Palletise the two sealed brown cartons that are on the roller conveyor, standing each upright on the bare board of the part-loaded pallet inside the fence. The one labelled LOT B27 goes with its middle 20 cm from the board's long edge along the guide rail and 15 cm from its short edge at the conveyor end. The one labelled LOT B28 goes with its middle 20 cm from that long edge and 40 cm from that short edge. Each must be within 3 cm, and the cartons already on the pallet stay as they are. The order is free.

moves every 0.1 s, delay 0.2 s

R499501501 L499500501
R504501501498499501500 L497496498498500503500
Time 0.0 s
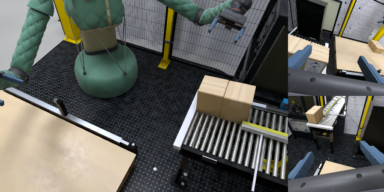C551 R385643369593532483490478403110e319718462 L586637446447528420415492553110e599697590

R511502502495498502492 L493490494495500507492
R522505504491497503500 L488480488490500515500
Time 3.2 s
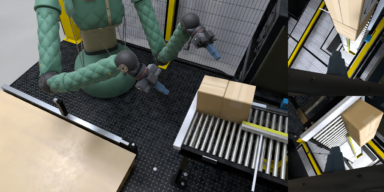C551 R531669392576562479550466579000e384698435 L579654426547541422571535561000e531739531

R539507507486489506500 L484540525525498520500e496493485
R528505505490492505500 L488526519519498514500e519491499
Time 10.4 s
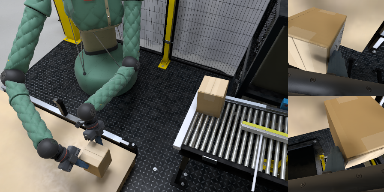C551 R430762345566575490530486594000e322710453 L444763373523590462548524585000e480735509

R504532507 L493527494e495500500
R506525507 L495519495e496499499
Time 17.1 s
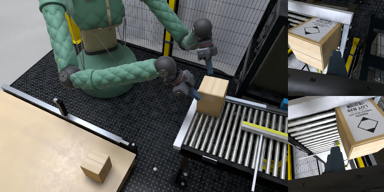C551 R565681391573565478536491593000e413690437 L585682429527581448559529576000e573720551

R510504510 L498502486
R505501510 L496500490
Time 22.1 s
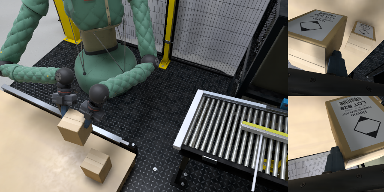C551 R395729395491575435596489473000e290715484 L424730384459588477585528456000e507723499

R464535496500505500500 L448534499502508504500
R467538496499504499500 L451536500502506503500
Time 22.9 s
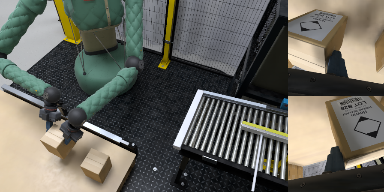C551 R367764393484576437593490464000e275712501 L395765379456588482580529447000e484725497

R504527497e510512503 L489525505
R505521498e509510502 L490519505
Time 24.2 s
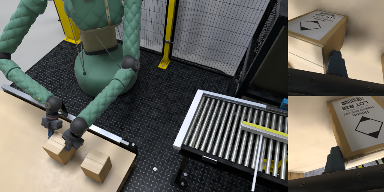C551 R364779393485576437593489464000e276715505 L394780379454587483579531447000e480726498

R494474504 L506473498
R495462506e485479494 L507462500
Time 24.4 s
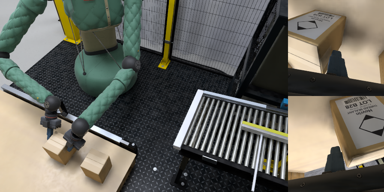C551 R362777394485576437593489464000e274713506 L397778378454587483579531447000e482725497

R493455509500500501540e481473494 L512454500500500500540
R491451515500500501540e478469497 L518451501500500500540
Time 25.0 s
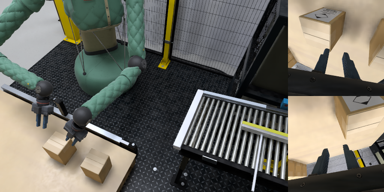C551 R358750403485576436593489464053e261695505 L405750379454587483579531447051e493723496

R504477510500500500536e497491496 L506478509500501500539
R503489505e500497497 L502489506
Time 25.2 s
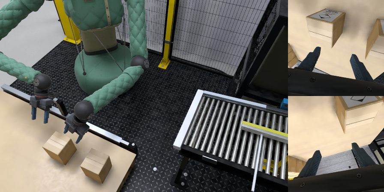C551 R358742406485576436593489464093e259692505 L408743381454587483579531447091e496723496

Re501500498
hold
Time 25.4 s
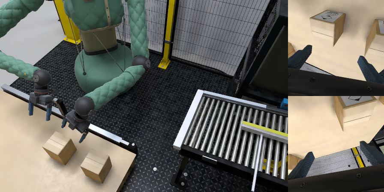C551 R359739407485576437593489464109e259690504 L408740383454587483578531446110e497723496

hold
R500500501
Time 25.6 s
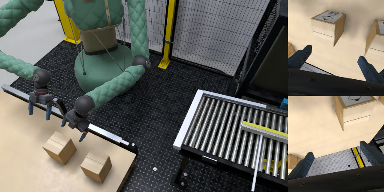C551 R359740407485576437593489464109e259691504 L408740383454587484578531446110e497723496

hold
L501500501
L502500501
hold
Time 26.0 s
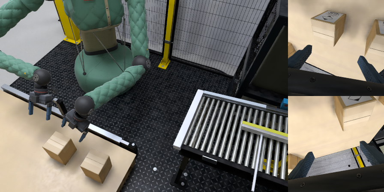C551 R359740407485576437593489464109e259691504 L408740383454587484578531446110e497723496

hold
hold
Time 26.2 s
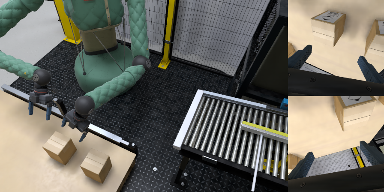C551 R359740407485576437593489464109e259691504 L409740383454587484578531446110e497723496

hold
hold
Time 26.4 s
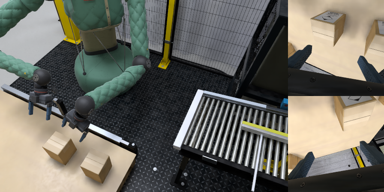C551 R359740407485576437593489464109e259691504 L409740383454587484578531446110e497723496

hold
hold
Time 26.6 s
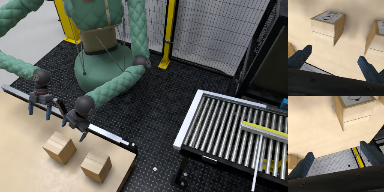C551 R359740407485576437593489464109e259691504 L409740383454587484578531446110e497723496

hold
hold
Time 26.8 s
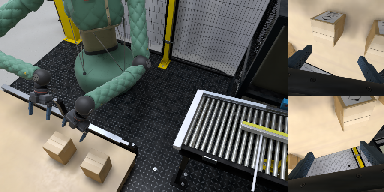C551 R359740407485576437593489464109e259691504 L409740383454587484578531446110e497723496

hold
hold
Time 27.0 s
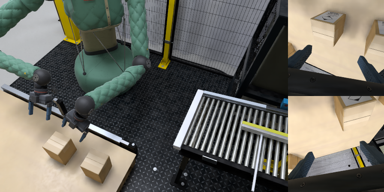C551 R359740407485576437593489464109e259691504 L409740383454587484578531446110e497723496

done
